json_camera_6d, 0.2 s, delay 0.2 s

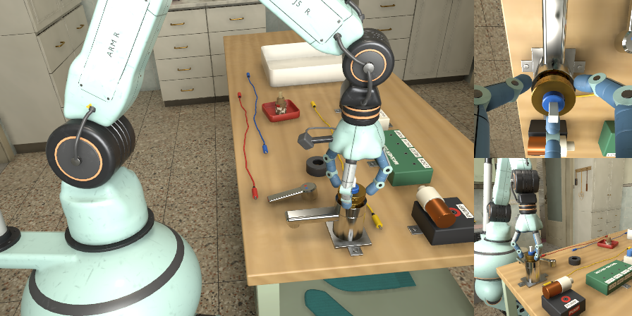R 213 59 722, 7 84 54, 43 -51 74, 54, tips 0 -35 147, 30 18 146, -31 18 146. Base. Camera 562, -7 -84 -54
{"arm": {"position": [0.213, 0.059, 0.722], "rotation": [-0.898, -0.185, 0.399, 0.435, -0.508, 0.743], "gripper": 0.054, "thumb": [0.000, -0.035, 0.147], "index": [0.030, 0.018, 0.146], "middle": [-0.031, 0.018, 0.146]}, "base": [0.000, 0.000, 0.000]}

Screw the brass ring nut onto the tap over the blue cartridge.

{"arm": {"position": [0.213, 0.059, 0.721], "rotation": [-0.992, 0.116, -0.059, -0.111, -0.527, 0.843], "gripper": 0.032, "thumb": [0.000, -0.028, 0.147], "index": [0.023, 0.013, 0.147], "middle": [-0.029, 0.017, 0.146]}, "base": [0.000, 0.000, 0.000]}
